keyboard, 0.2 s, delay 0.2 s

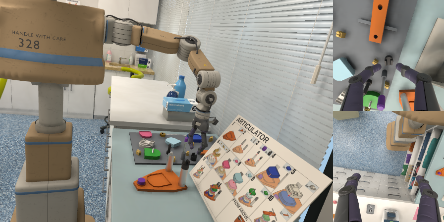R -553 85 677, 0 100 0, 94 0 33, 126, tips 0 -74 146, 0 74 147. L 195 447 935, 0 100 0, 48 0 -88, 33, tips 0 25 145, 0 -25 147. Base. Camera 509, 5 30 95, 99 -15 0

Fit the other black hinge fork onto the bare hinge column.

L> f6 x1
